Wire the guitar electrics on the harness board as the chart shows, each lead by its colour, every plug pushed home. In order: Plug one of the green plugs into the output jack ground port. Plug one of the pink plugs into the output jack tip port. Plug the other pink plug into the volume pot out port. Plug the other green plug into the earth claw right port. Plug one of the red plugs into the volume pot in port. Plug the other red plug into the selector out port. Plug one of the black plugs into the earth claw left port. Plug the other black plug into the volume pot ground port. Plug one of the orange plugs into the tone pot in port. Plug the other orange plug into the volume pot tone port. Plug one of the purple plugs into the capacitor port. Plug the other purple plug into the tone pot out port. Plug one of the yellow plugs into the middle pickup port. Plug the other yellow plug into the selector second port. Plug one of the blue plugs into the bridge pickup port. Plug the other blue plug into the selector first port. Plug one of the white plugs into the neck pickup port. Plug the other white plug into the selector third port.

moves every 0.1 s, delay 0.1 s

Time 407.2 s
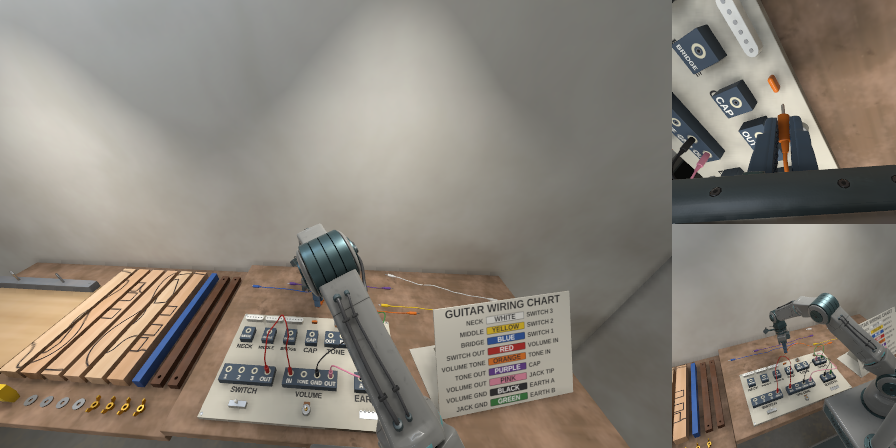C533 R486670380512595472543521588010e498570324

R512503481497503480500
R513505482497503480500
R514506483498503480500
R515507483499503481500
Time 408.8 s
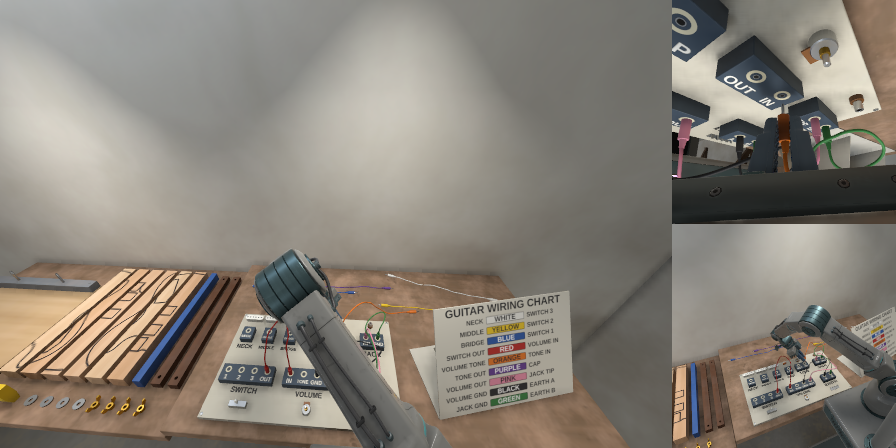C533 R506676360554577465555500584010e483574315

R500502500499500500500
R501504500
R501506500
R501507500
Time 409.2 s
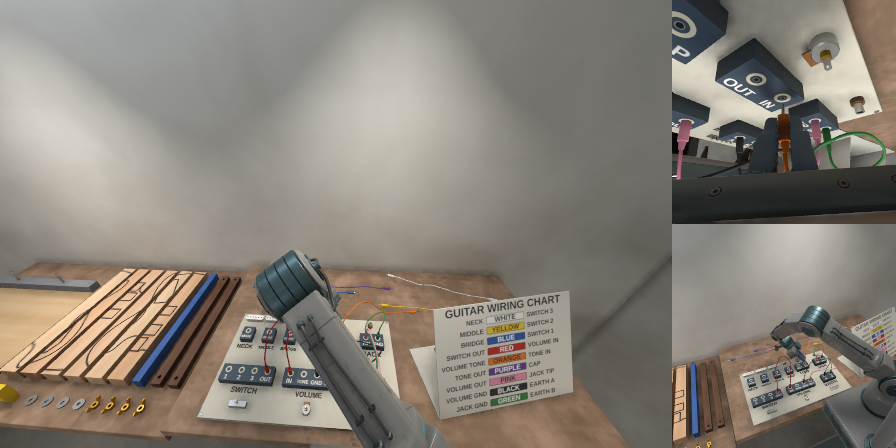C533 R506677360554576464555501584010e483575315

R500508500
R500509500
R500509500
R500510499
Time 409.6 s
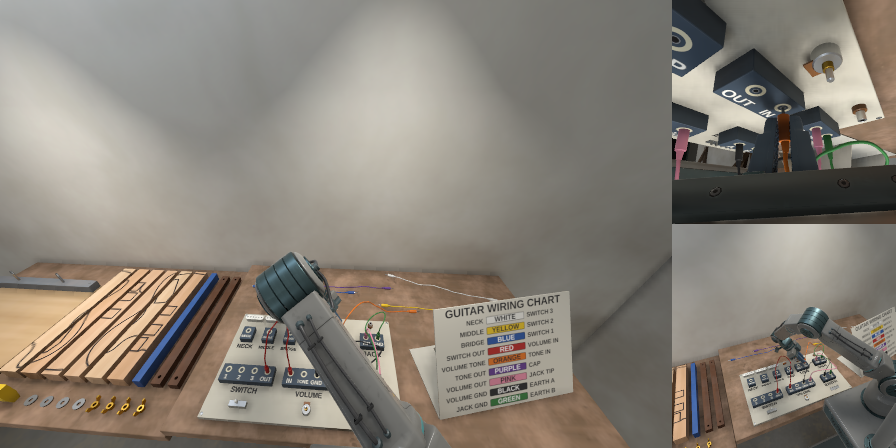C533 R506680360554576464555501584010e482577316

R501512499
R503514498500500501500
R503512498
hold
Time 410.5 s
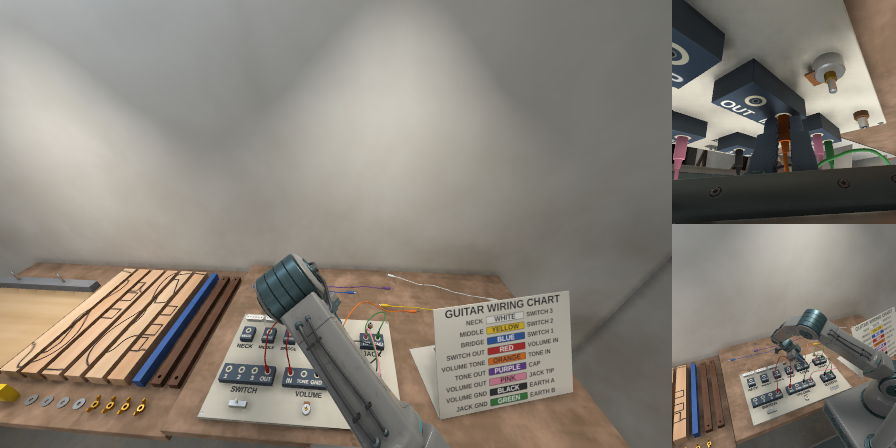C533 R506682360554576464555500584018e481579317

R500499499500500501500
R498497501
R491486507
R483474513
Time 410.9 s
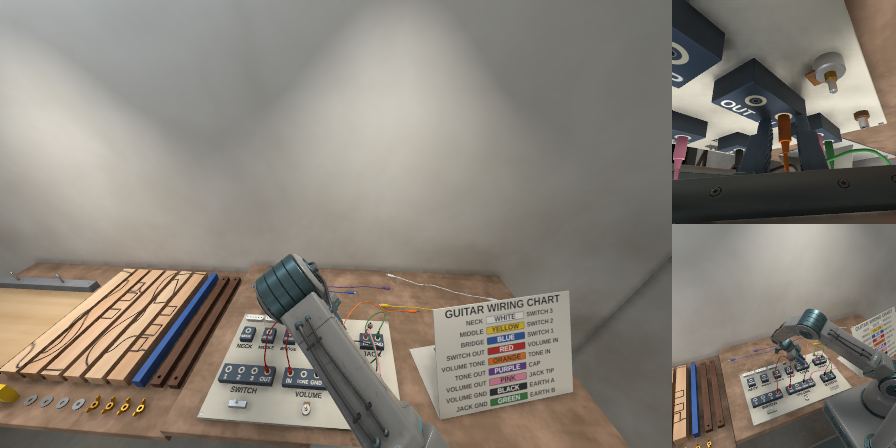C533 R506682360554576464555501584021e481579317

R482467515497496502500
R487469515494491503500
R494474513492487504500
R499480510491484505500
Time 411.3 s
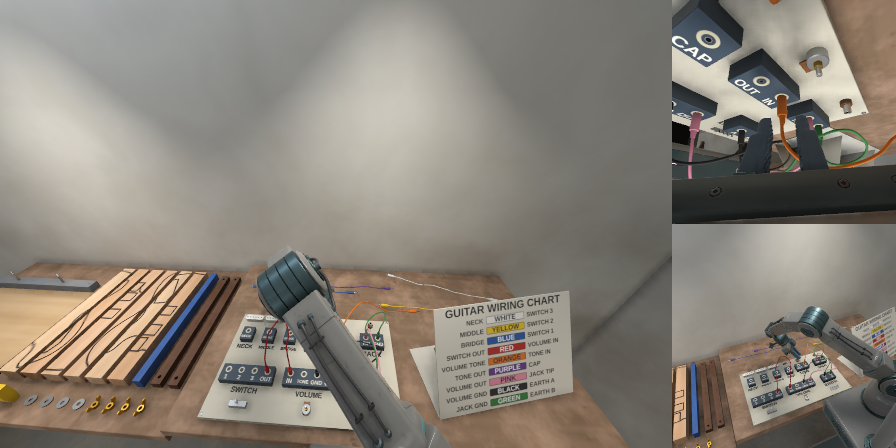C533 R500671366554576464550505586021e483576317

R502483508490483506500
R505484507489483506500
R509485507489484505500
R511486506489484505500
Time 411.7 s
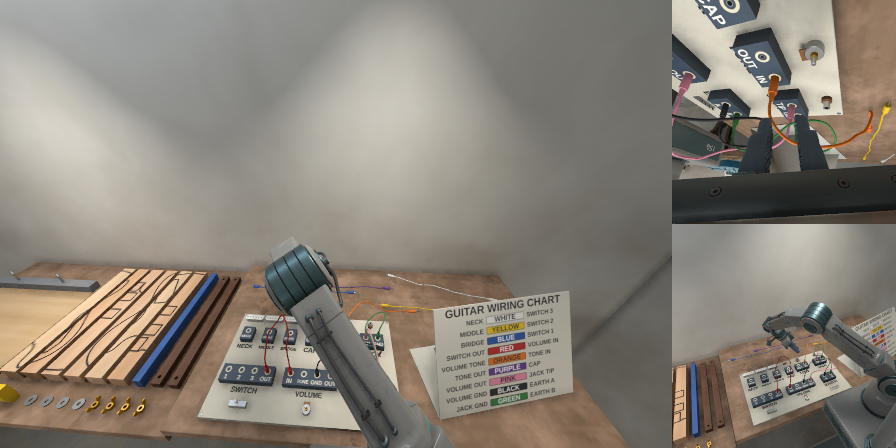C533 R500663369557575467528520594021e486573317

R513487505489483505500
R515488505489483505500
R516491505489483505500
R516492506488484505500
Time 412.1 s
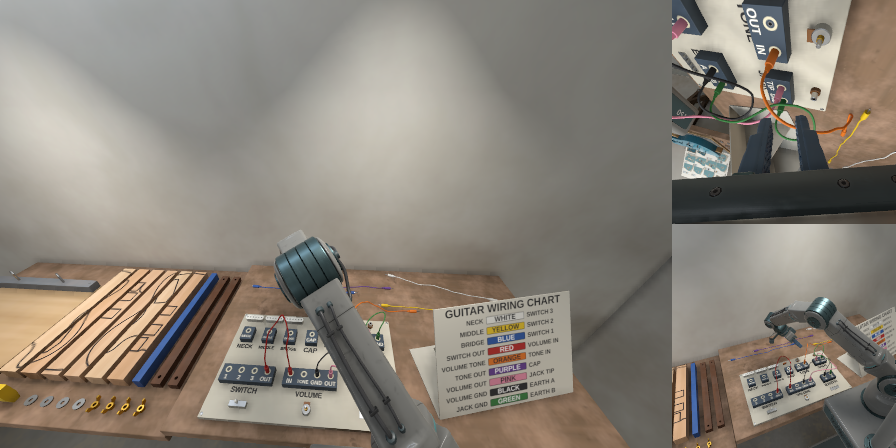C533 R505658372559574469504536593021e491569318

R517493506488484505500
R517494506489484505500
R518495506489484505500
R518495506488484505500
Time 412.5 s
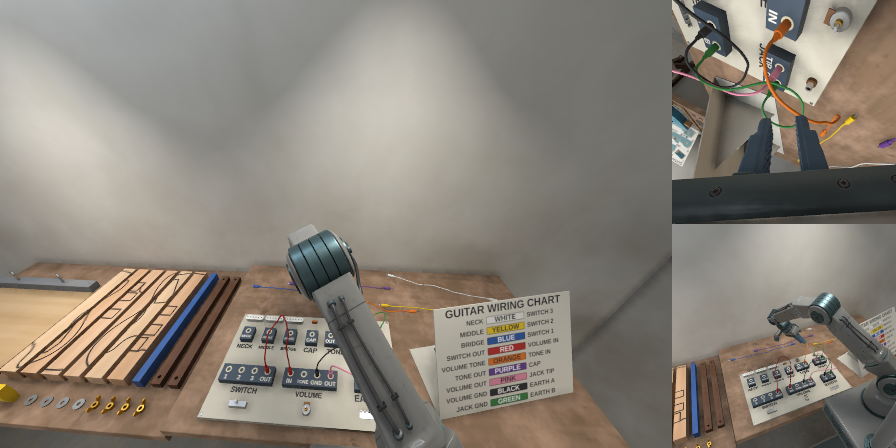C533 R511655374561574470481550585021e496567319

R518497506488483504500
R518498506488483504500
R517499505488484504500
R519499506488484504500
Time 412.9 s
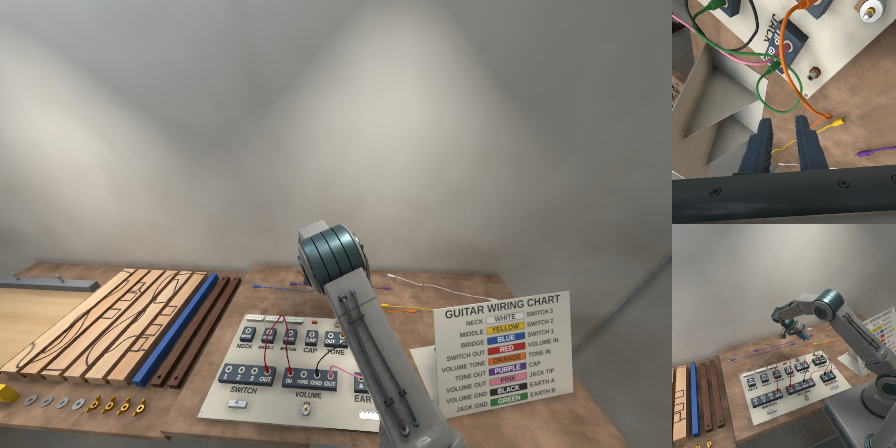C533 R518654376563573473460561568021e500565321

R518500506488484504500
R518500506488484504500
R518501506488484504500
R518502506488484504500
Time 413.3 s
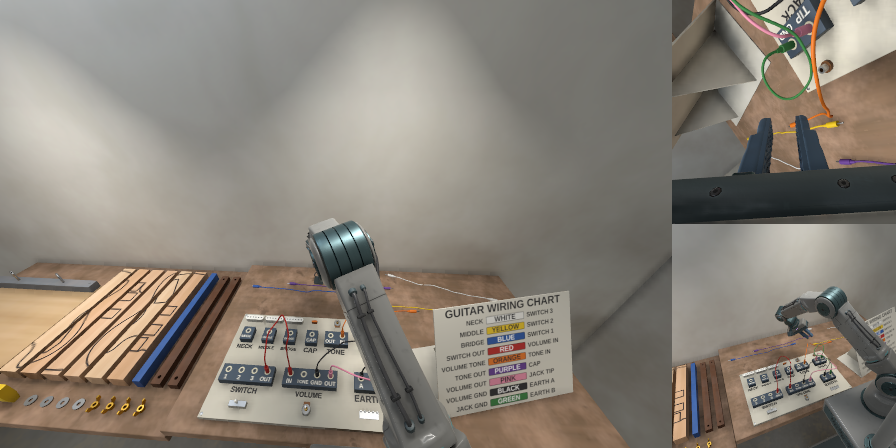C533 R526653379565572475443568546021e505564322

R518502506488484504500
R518502506487484504500
R518502506487484503500
R519502506487484503500
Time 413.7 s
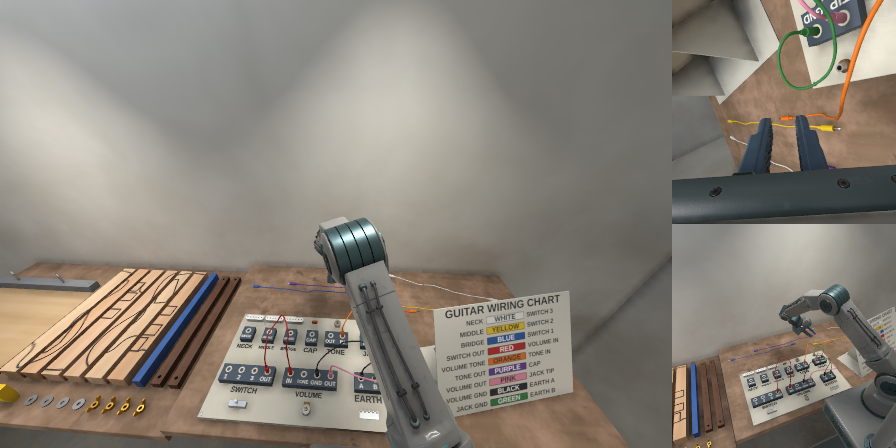C533 R533654381566571477432570520021e509563324

R518502506488485503500
R518502506487485503500
R518503506487484503500
R518504506487484503500
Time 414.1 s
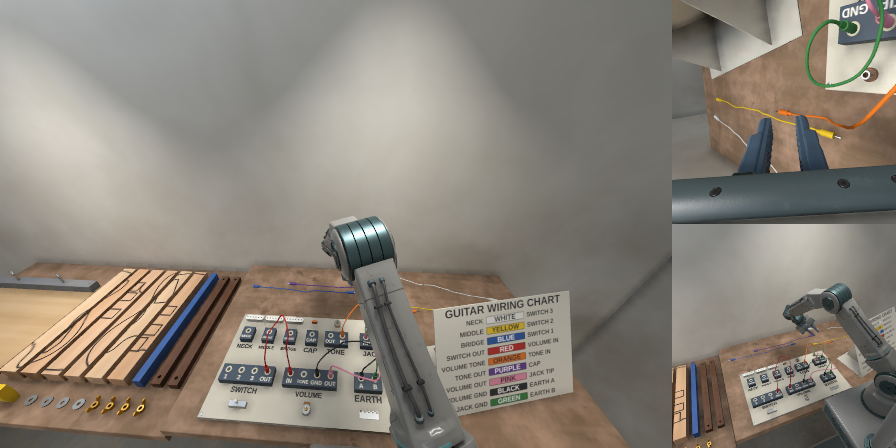C533 R540655384568570479427568492021e514563326

R518504505487484503500
R517505505487485503500
R516507506487485503500
R516508506487485502500
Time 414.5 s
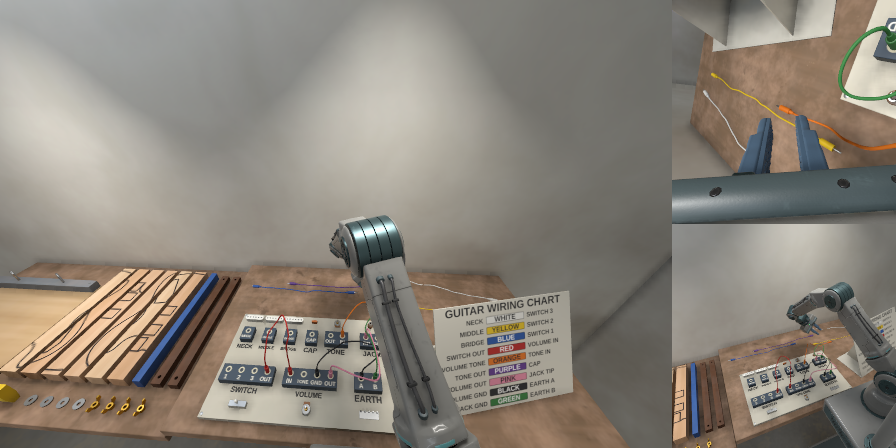C533 R547657386570569481430561464021e518564328

R516509505487484502500
R516510505486484502500
R515511505486485502500
R514512505486485502500
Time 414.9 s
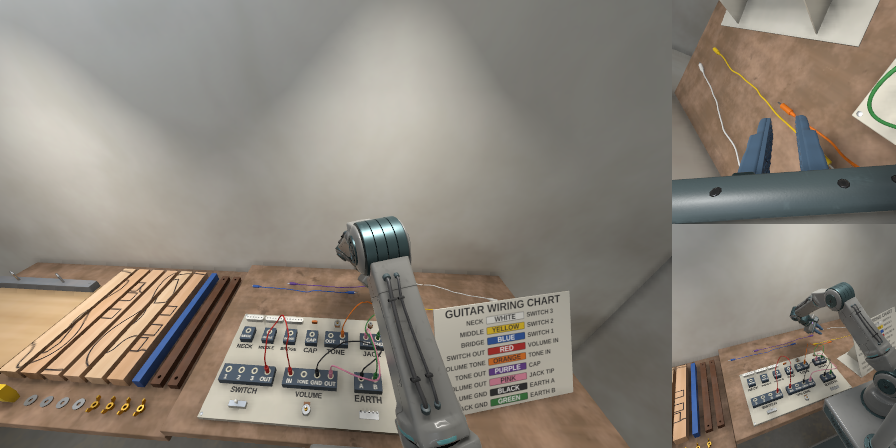C533 R554660389572568484439550439021e522566331

R513513504486485502500
R512513503486485502500
R511515503487485502500
R510516503486485502500
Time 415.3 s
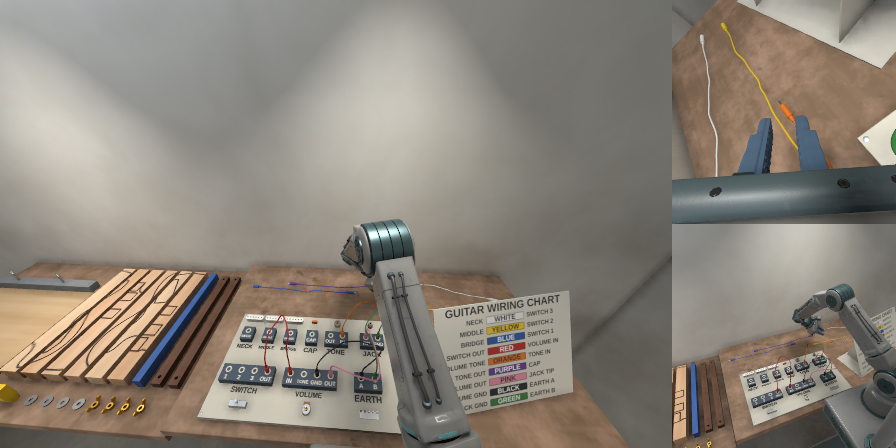C533 R559665390573567485452534419021e525569334

R510516503486485501500
R509516504486485501500
R508517503486485501500
R508517502486486501500
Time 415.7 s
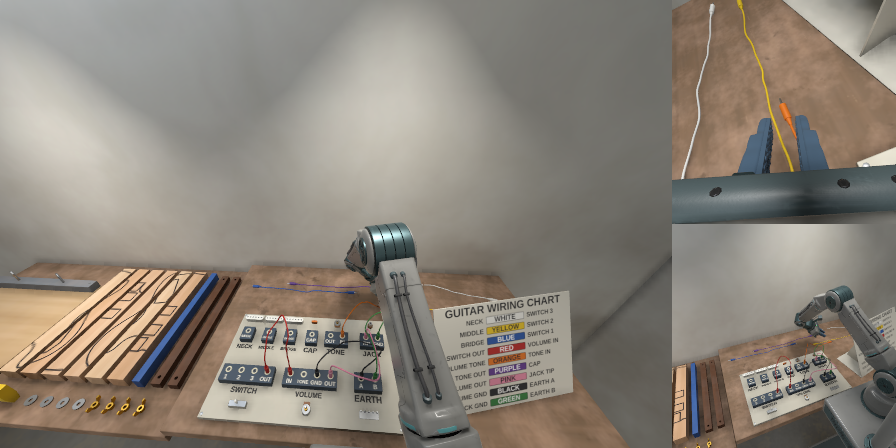C533 R563672392575565488470517406021e527572337

R509520502489489501500
R509521503493492501500
R506514502496496500500
R503505501
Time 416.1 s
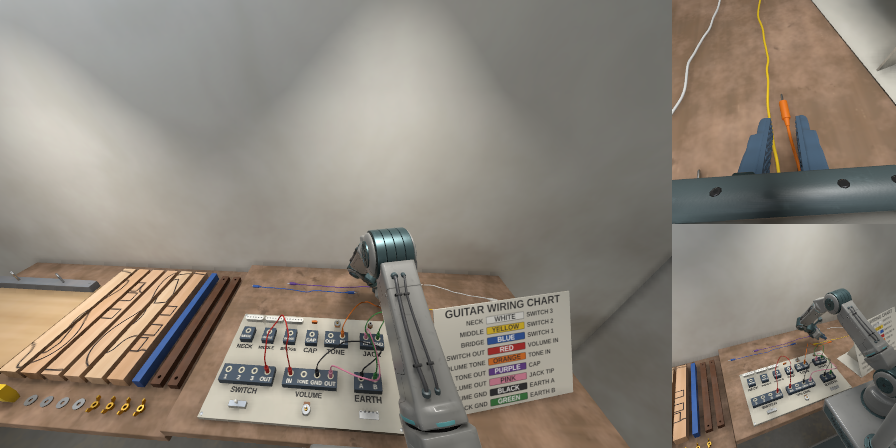C533 R566680393576564490486501401021e529577340

R500500500500500500500
R500500500
hold
R505503499500498500500
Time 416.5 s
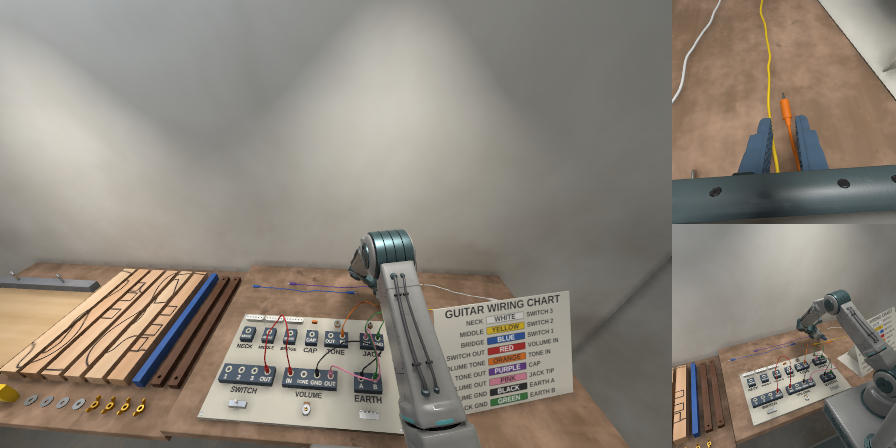C533 R567681393576564490487500401021e529579341

R513508497500496500500
R521513496501494500500e510500501
R523516496501493500500
R519518496500494500500
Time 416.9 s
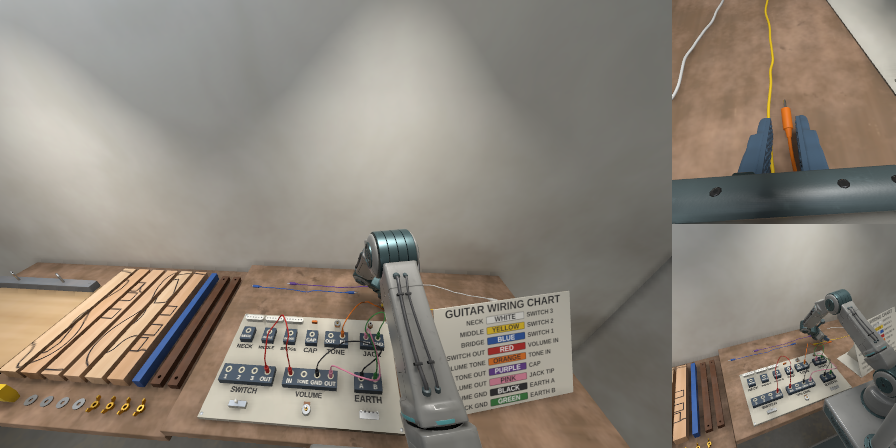C533 R573685392576564495493500400021e531578341

R513519497500497500500
R507517499
R503510500
R500504500
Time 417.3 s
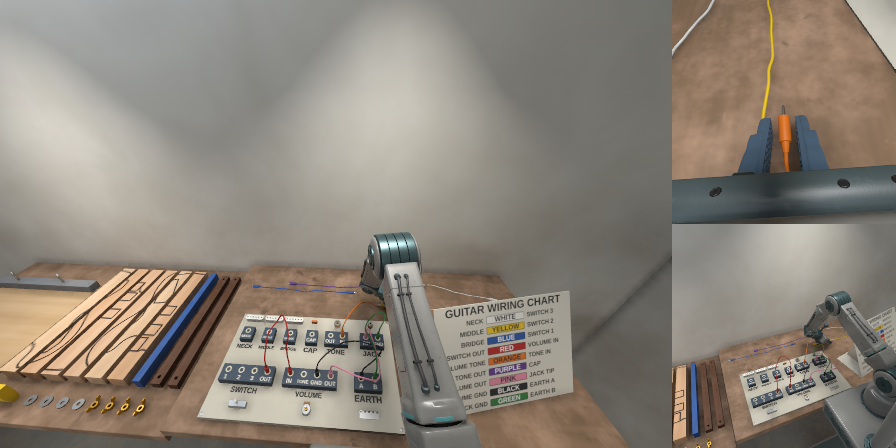C533 R577691391577564498497500400021e533582343

R500503500500500500479
R500502500
hold
hold
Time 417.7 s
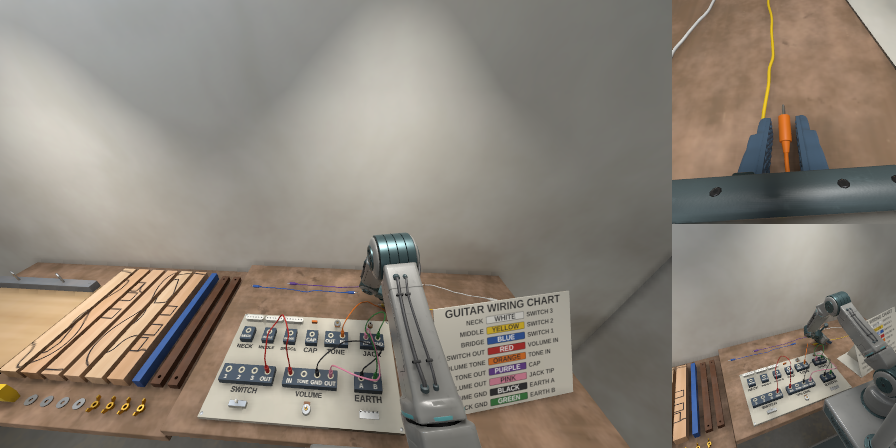C533 R577691392577564498497501400021e533582343

hold
hold
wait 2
R496486498503501501500
R490469498507503502500
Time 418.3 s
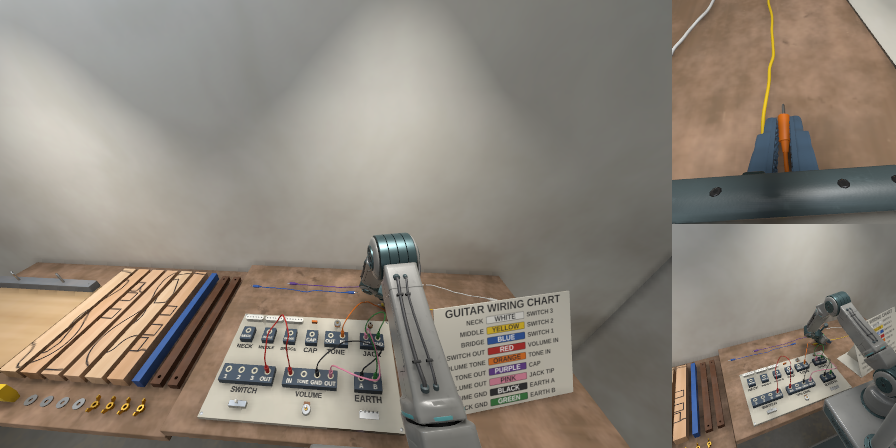C533 R577692392577564498497501400010e533582343

R484453501512506502500
R479449505515508503500
R476448510516509503500
R474449511516509503500
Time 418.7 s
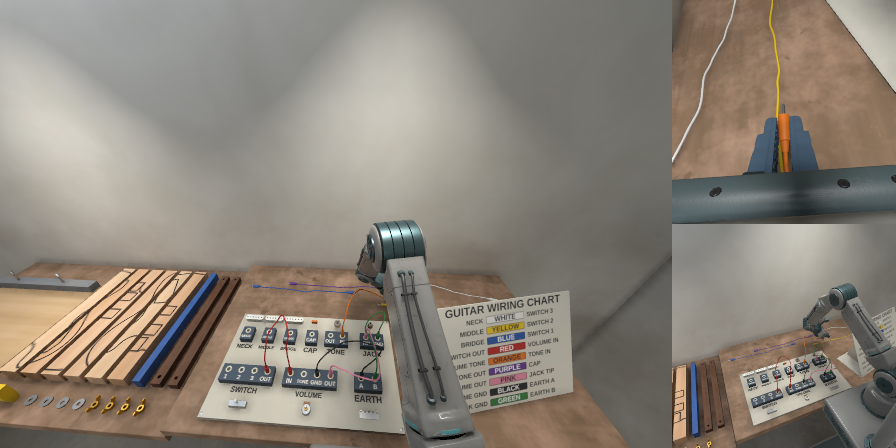C533 R570674392574567503489518402010e531570335

R473451510516509504500
R470455507517509504500
R468462499517510505500
R467470492517510505500
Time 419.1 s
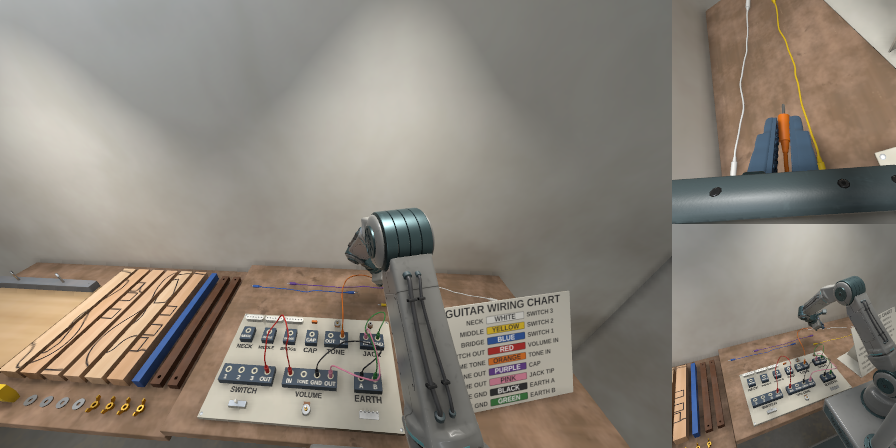C533 R559655396571569510475538411010e528558326

R467476485516510505500
R467480482516510506500
R466482480516510506500
R466484479516511506500
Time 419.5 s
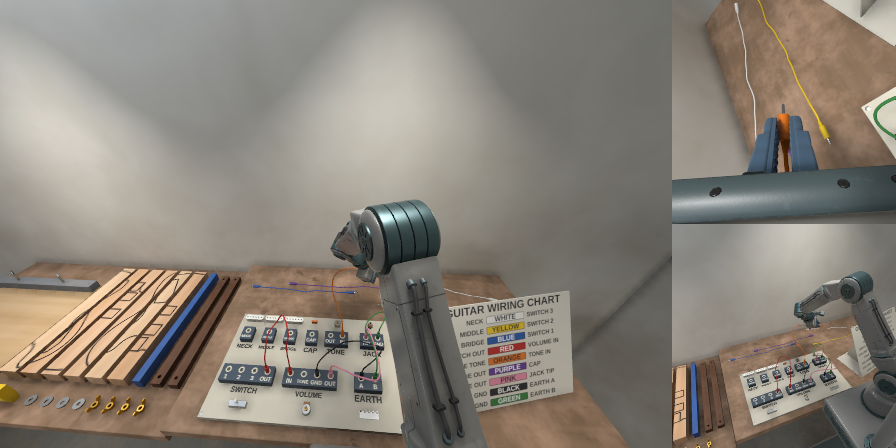C533 R546645389567572517460555426010e524549315

R466486478516511507500
R466488477516511507500
R466491477515510508500
R465494476515510508500
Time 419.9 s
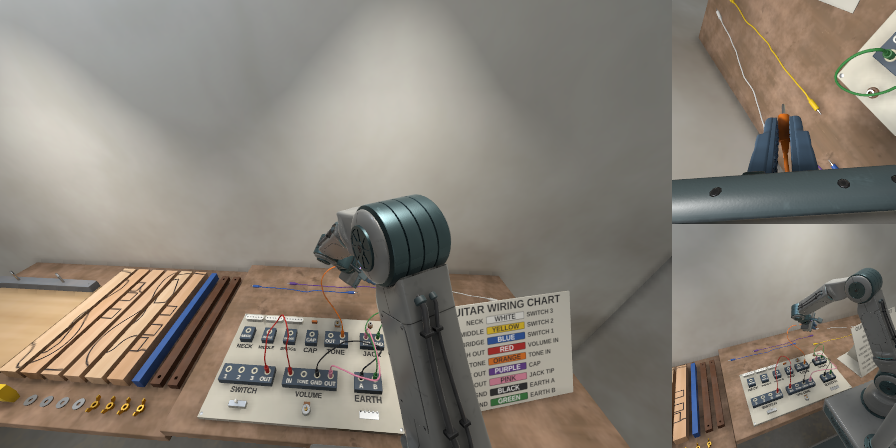C533 R532640380564574523445564447010e520543304

R465497476515511508500
R466499475515511508500
R466500474514511509500
R466501474514511509500
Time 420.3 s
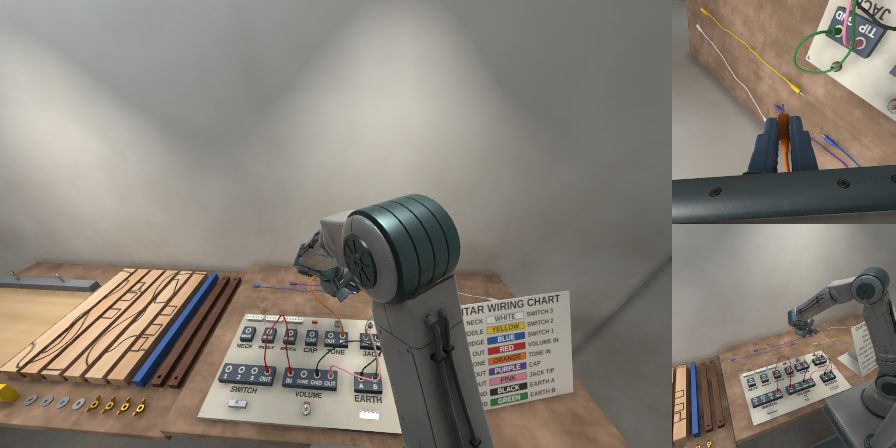C533 R518639371559575530431566470010e518539295

R466501474514511510500
R466503474514511510500
R467503472513511510500
R467505470513512510500
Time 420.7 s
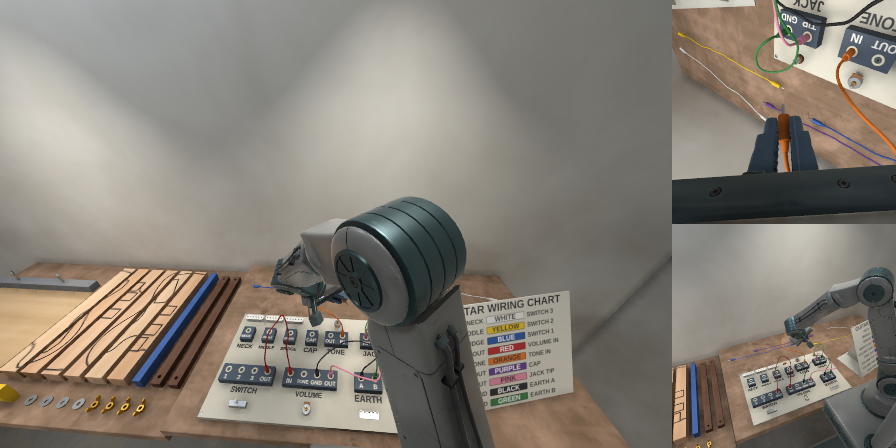C533 R505639360554576537420559494010e515537288

R466511466513511511500
R466516461512511511500
R468520457511510510500
R470522456511510510500
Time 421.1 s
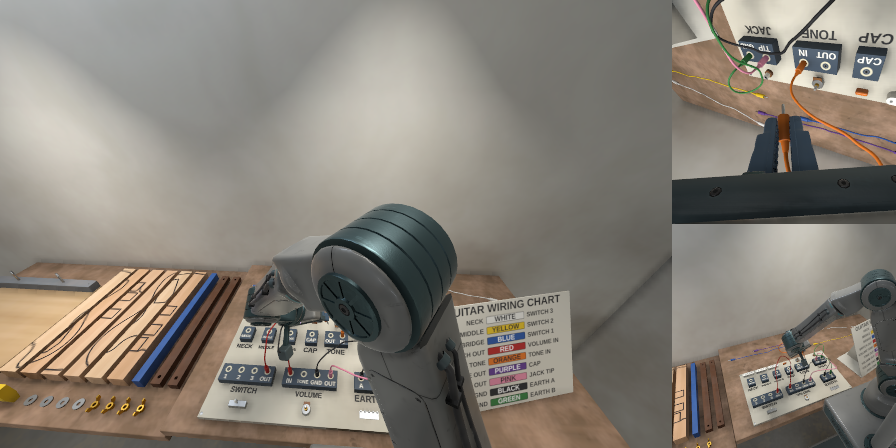C533 R491644345548577542413546516010e512536283

R471525456511510510500
R471525457510510510500
R470527458510510511500
R470528461510510512500
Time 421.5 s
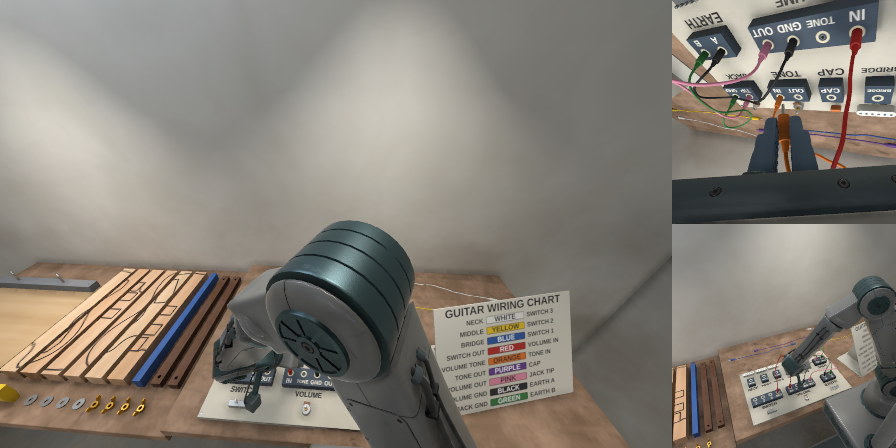C533 R479654328544576547411530533010e503538279

R474533469510511512500
R481536481510511512500
R495536502509510512500
R509532520508508511500e481515510
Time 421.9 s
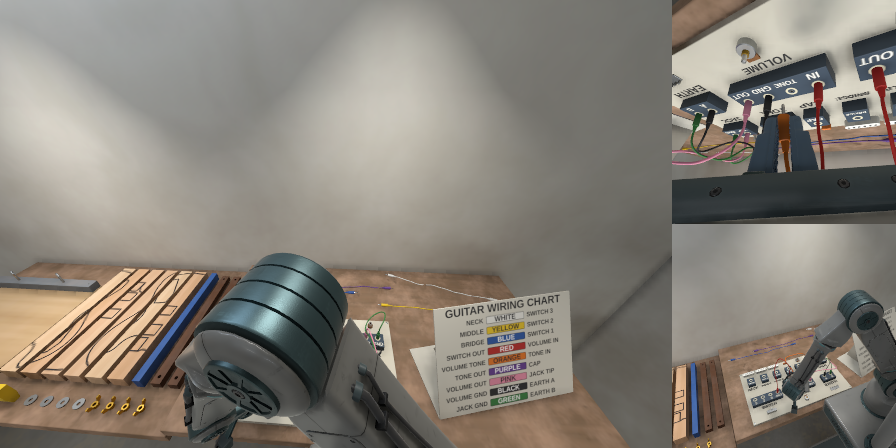C533 R470667317539576552414510549010e490545276

R520523531
R521515531
R514506520
hold
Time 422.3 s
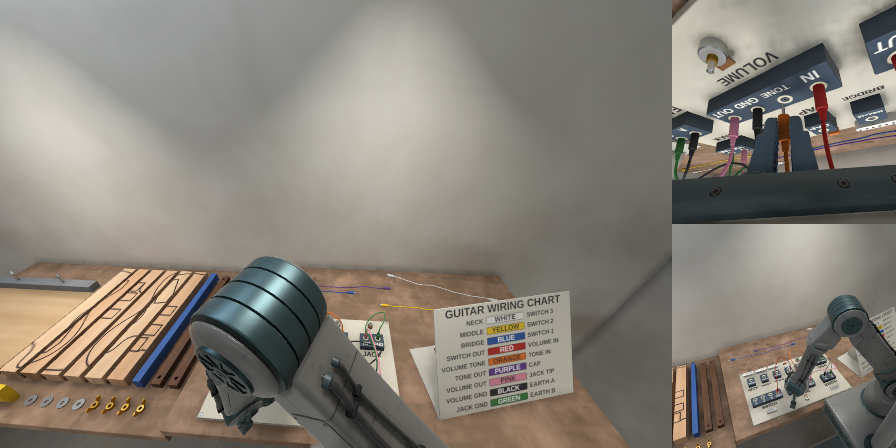C533 R477676328536576554416501554010e485550281

hold
hold
hold
hold
R499502501501501501500
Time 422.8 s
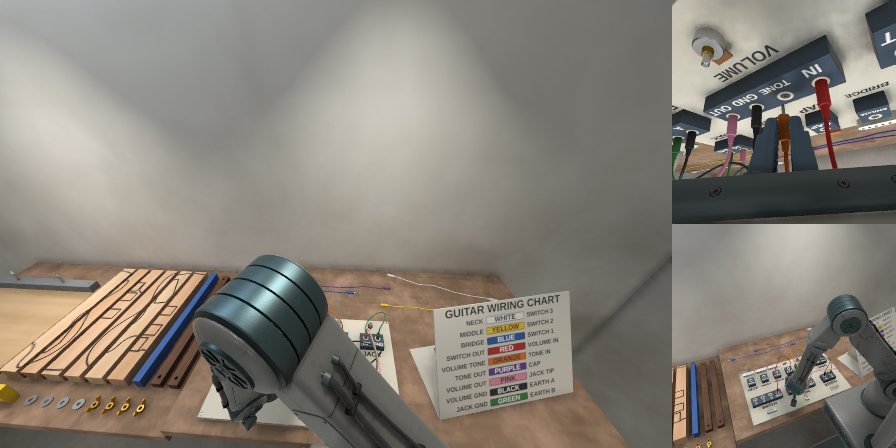C533 R477676329535576554416501554010e485550281

R499504503
R499506502
R500506501
R500507500
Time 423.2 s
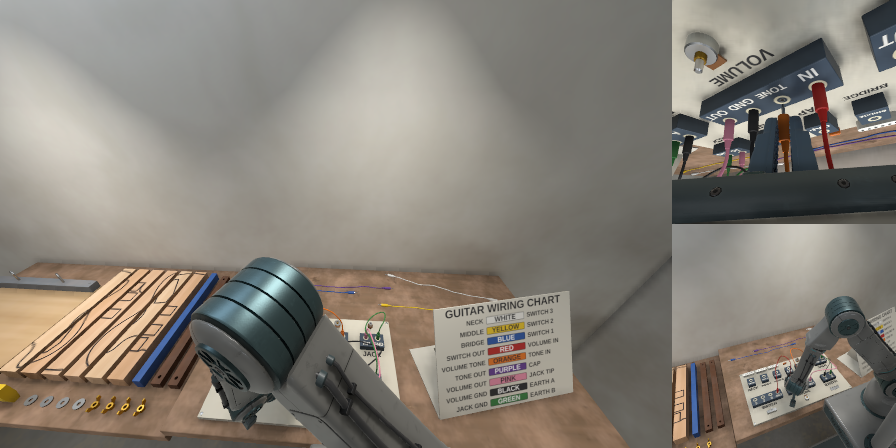C533 R477678330535576555416500555010e484551282

R500507500
R500505500
hold
hold
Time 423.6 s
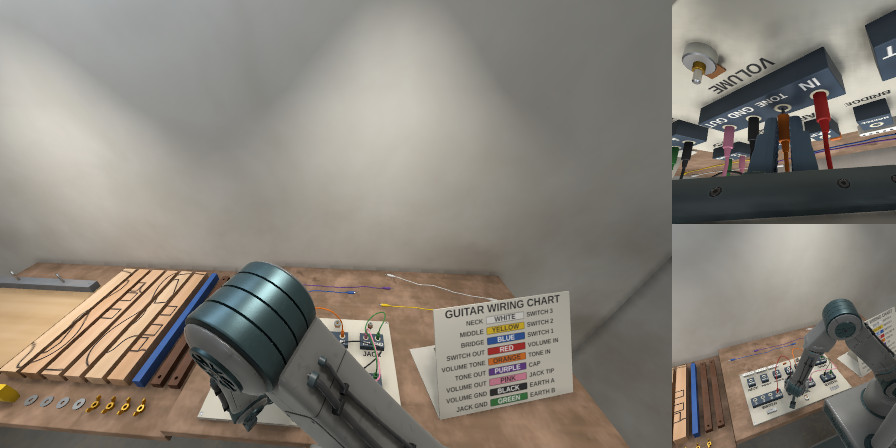C533 R477680330535576555416500555010e482553282

hold
hold
hold
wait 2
R500505500
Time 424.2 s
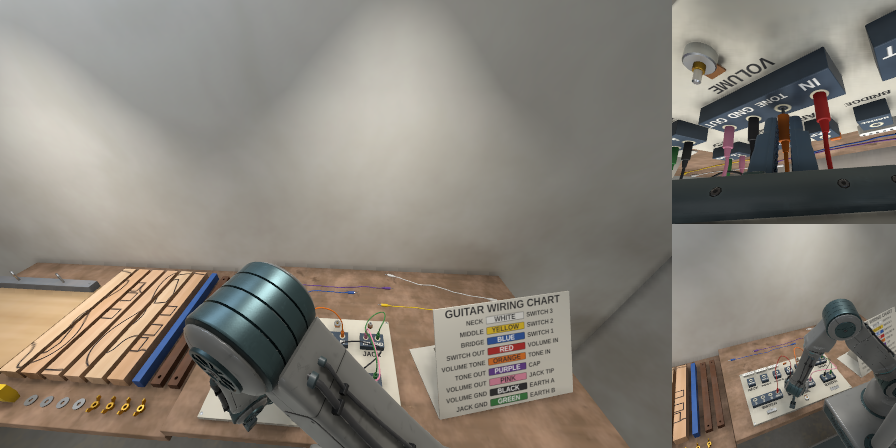C533 R477680330535576555416500555010e482553282

R501510501
R501513502
R502513503
R502510503
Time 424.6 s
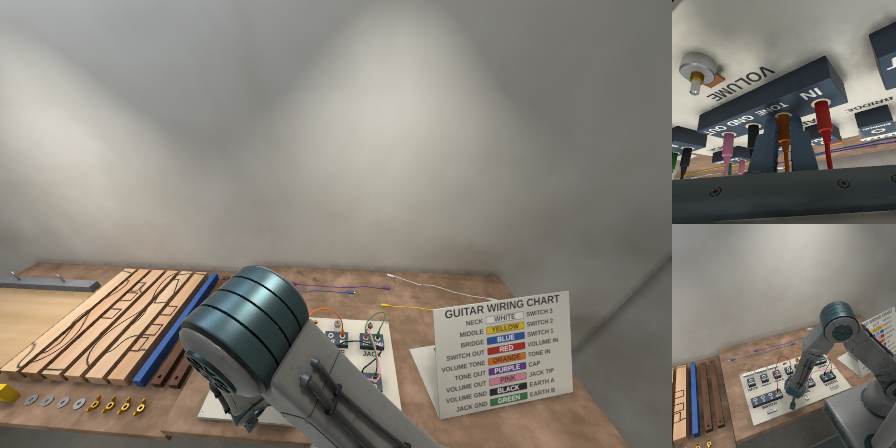C533 R477682330536575555416499555010e480555283

hold
hold
hold
hold
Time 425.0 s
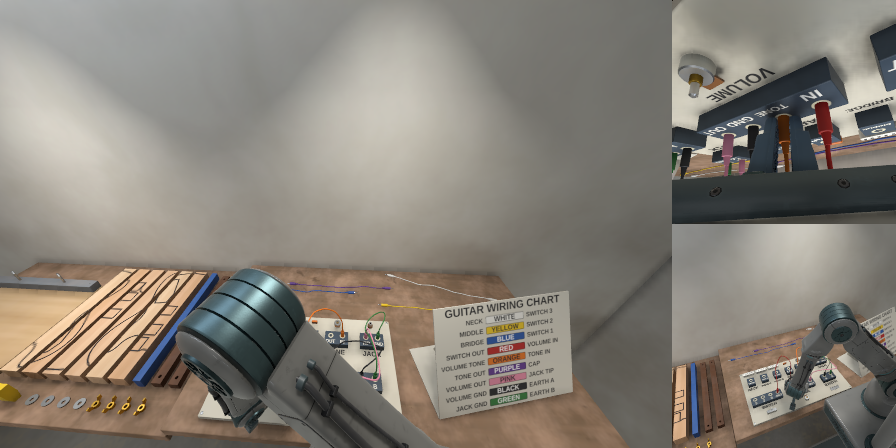C533 R477683330536575556416499555010e479556283

hold
hold
hold
hold
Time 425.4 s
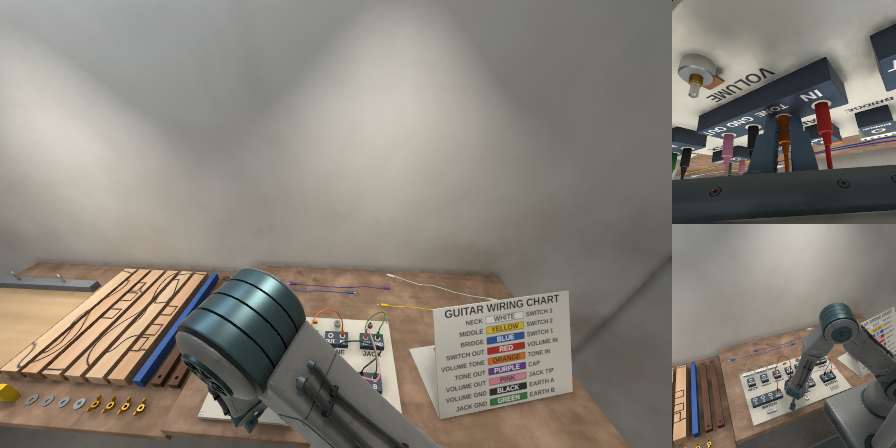C533 R477682330536575556416499555010e479556283

hold
hold
hold
R501504502499500501500
R500500500500500500511
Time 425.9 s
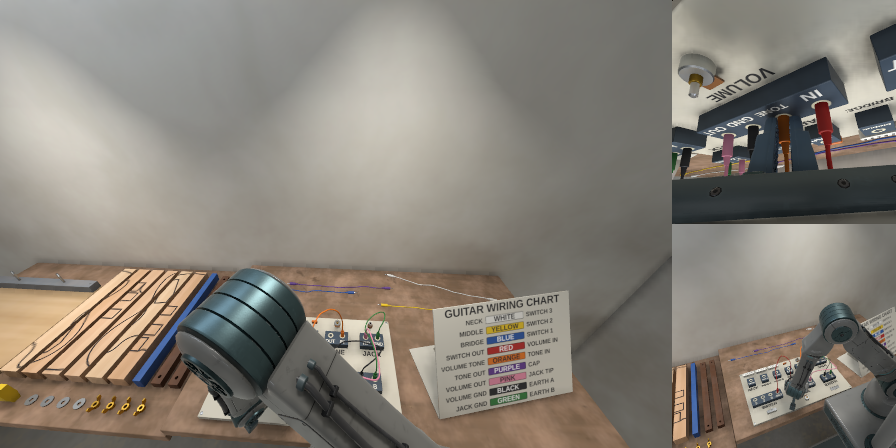C533 R477682330536575556416499555010e479556283

R500499500
hold
R500500500500500501500
R499498499
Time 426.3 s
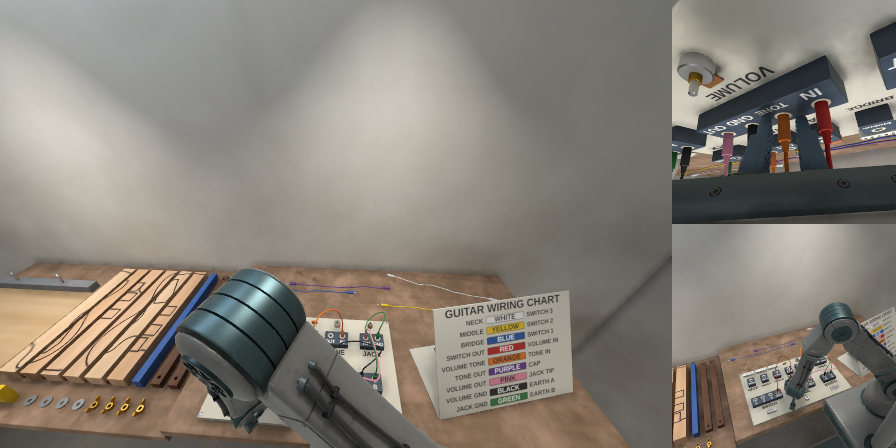C533 R477682330536575556416499555021e479555282

R494487491
R487473484500500501500
R479462484500502504500
R472458493500503508500
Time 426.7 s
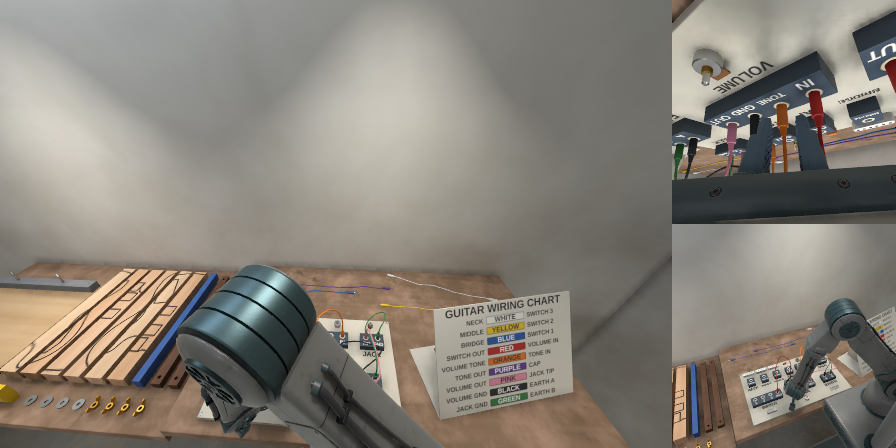C533 R473675326535575556416498555021e482552280

R463463507500504512500
R456470518499504514500
R452478526499504514500
R450483529499504513500
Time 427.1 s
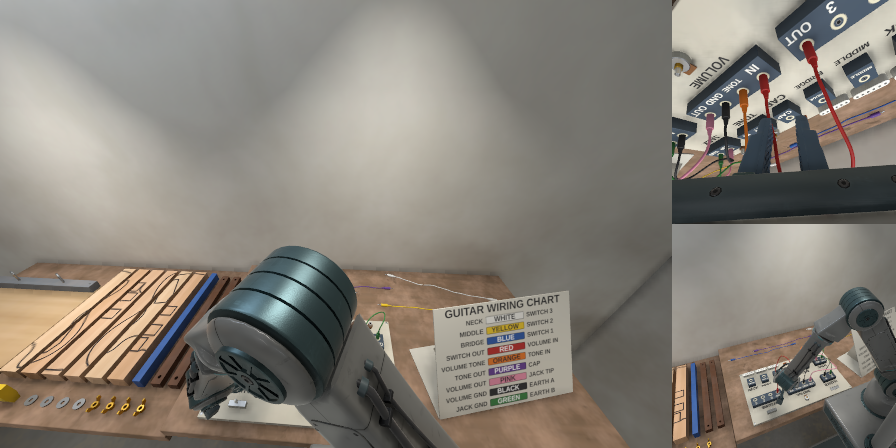C533 R458661329525581554421485559021e492544277

R452486532498504513500
R456486536498505515500
R469488542497506517500
R483490545497506519500
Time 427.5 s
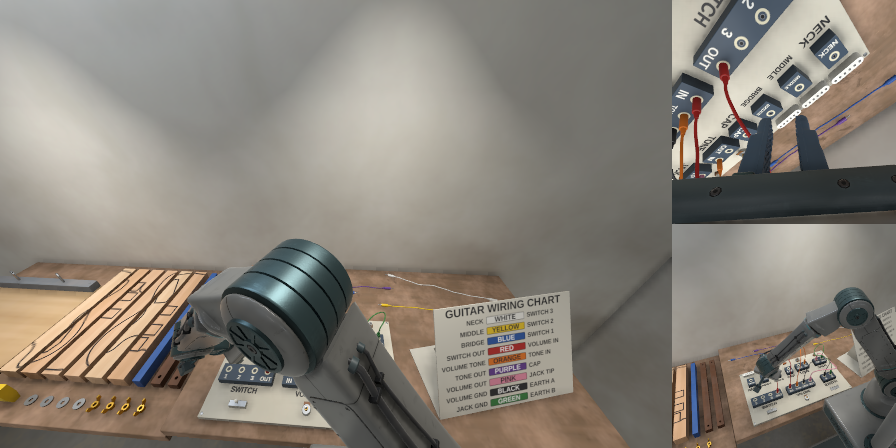C533 R439655342513586550429472565021e491546283

R493493547496507519500
R497496547495507519500
R497499547494507518500
R497502547493507518500
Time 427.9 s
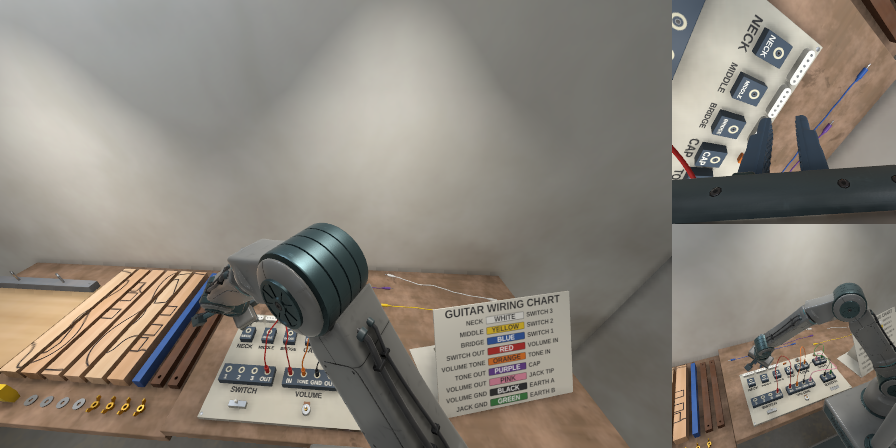C533 R436653360495590544445461574021e496547293

R497503547493507518500
R498503547492508518500
R498503546491508517500
R497503546491508517500e528525547
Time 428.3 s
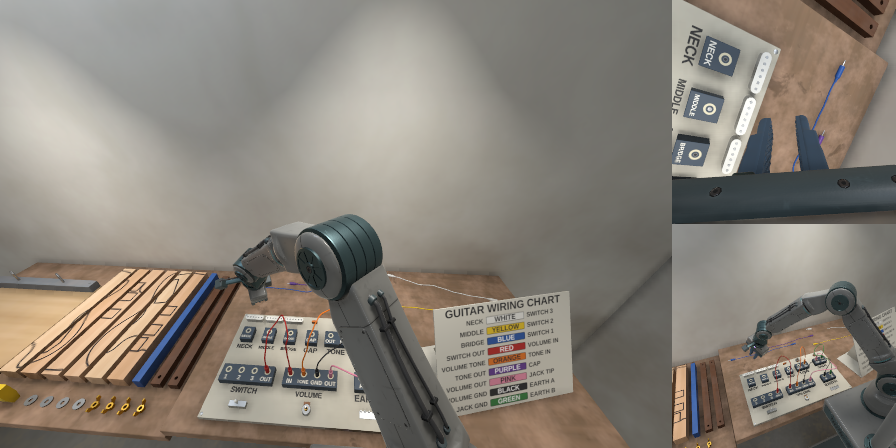C533 R434653379477591535463458583021e503552308

R497504546490507517500e528530547
R499505546490507517500e528534545
R505508545489507516500
R513512543489507515500
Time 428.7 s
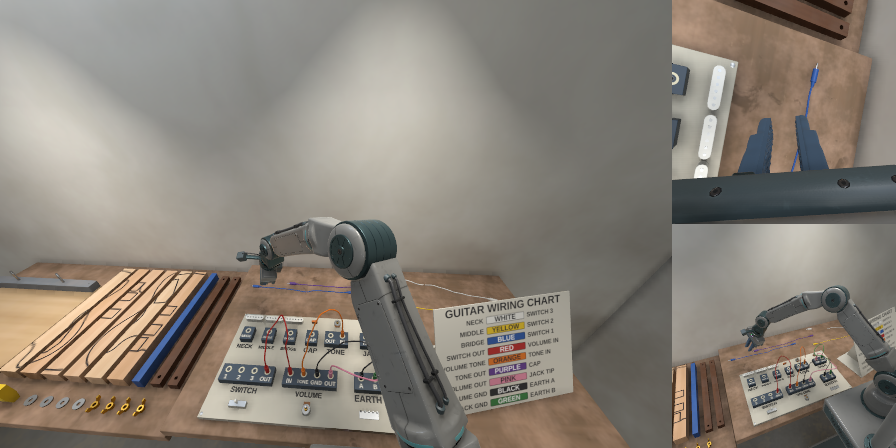C533 R433655398460588526481464591021e513563326

R527516538488506514500
R537519532489505513500
R544521527489505512500
R543524524489505511500
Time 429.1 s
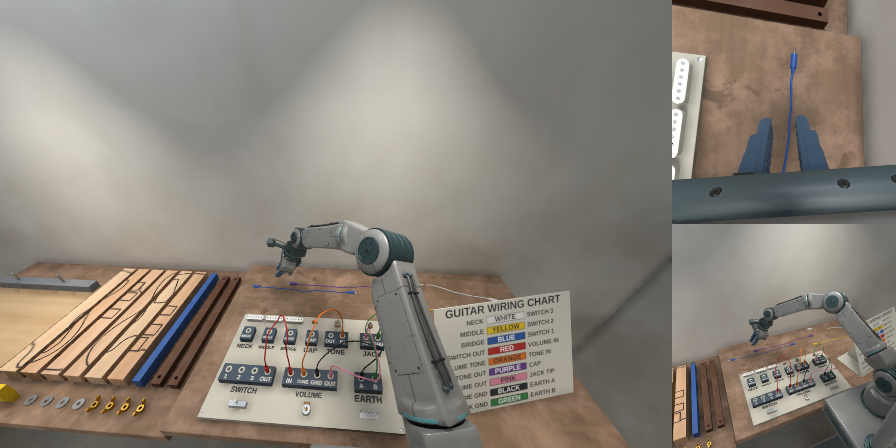C533 R445661413446583516494477597021e527578340

R539530522488505511500
R533534522487505512500
R521535521489504510500
R509531519492503507500
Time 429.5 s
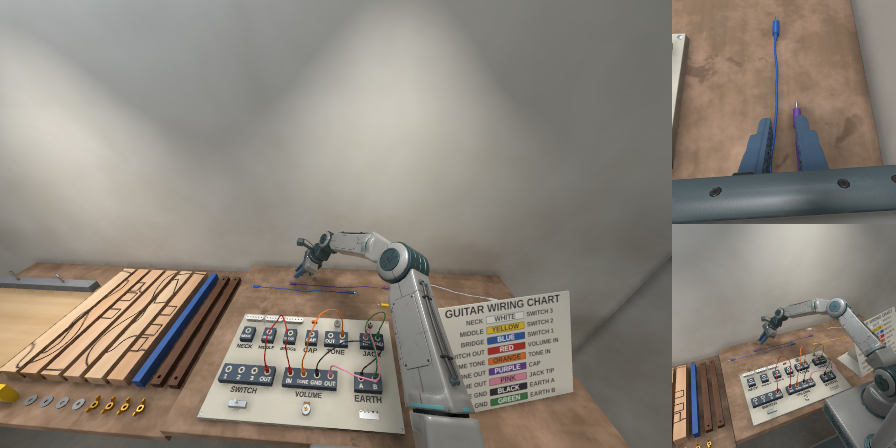C533 R460673422434575507504494600021e541594348

R500519511
hold
R500499501
hold
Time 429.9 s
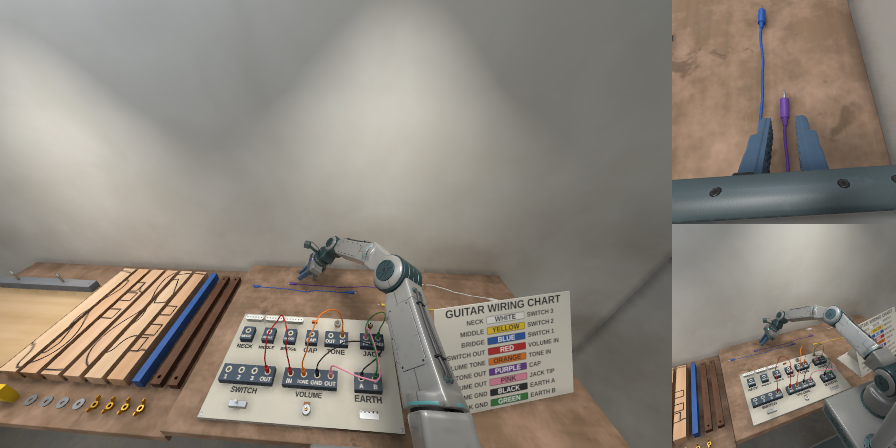C533 R461680426431573504505500600021e541607351

hold
R492507500500501500500
R484513501500502500500
R478519501499503500500e485518502
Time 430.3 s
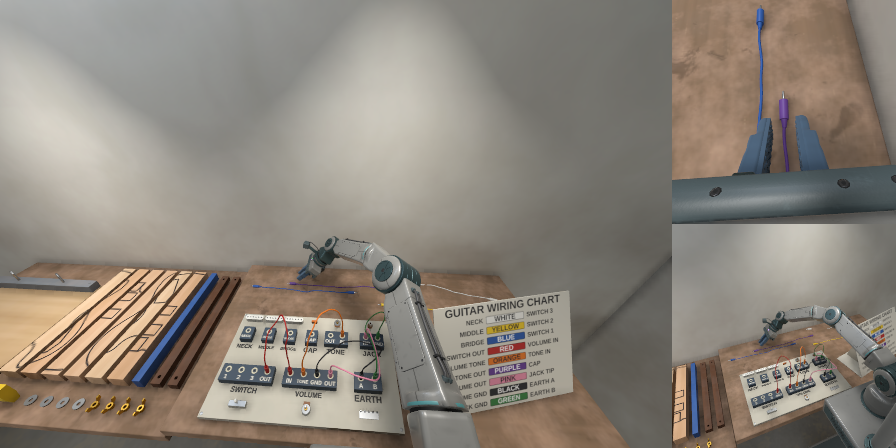C533 R459681427431573505506499600021e540608352

R480519502
R486520501500502500500
R492519501
R496514500
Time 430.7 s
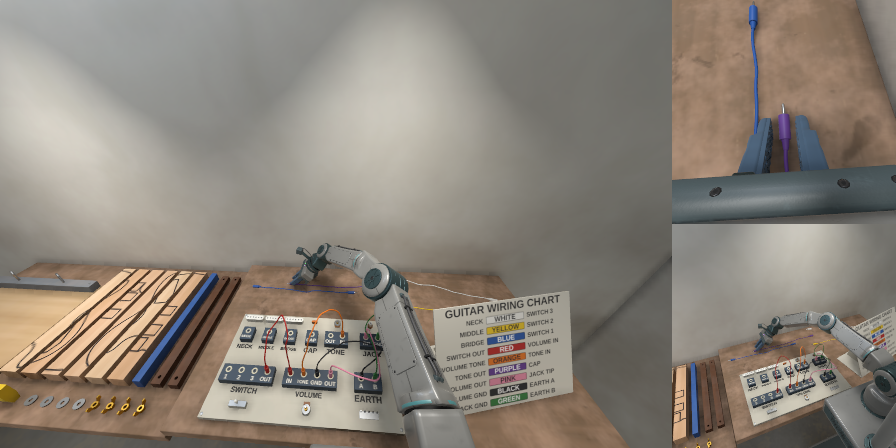C533 R452689427432573506509500600021e534615352

hold
hold
R501501500
R500501500500500500479
